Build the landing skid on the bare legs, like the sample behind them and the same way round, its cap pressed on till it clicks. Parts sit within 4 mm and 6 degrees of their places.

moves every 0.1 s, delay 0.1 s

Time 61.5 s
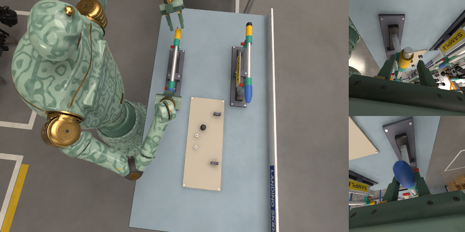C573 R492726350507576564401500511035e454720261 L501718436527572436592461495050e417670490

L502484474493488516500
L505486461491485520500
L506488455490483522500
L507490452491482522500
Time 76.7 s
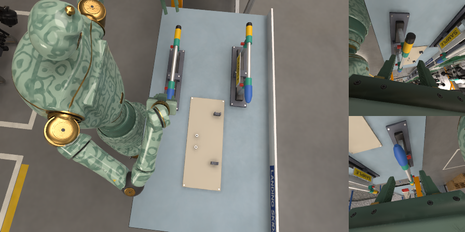C573 R487703336507576565401500511057e457702247 L495704446523573435592463491051e410662489

hold
L500500499
hold
hold
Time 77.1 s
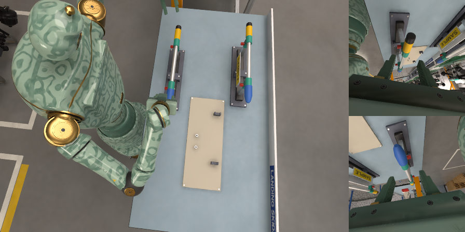C573 R487703336507576565401500511057e457702247 L495704446523573435592463491051e410662489

hold
L499499500
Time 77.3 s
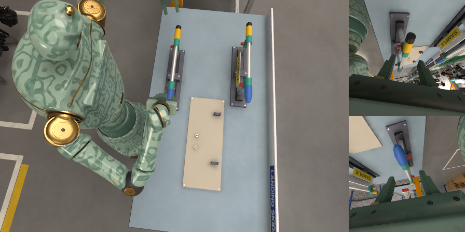C573 R487703336507576565401500511057e457702247 L495704446523573435592463491051e410662489

done
